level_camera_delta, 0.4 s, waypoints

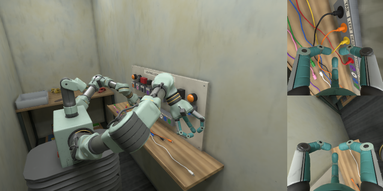R 197 357 565, 50 81 -30, -69 59 42, 23, tips 0 -19 133, 17 9 133, -17 9 132. L -54 506 1250, 44 78 43, 55 -62 56, 22, tips 0 19 133, 17 -9 133, -16 -10 133. Base. Camera 640, -1 31 95, 100 4 0

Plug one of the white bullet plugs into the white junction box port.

R500500499500500500501t500500500i500501500m500500500 L518499412498441501501t500500501i500500500m500500500 B500500500
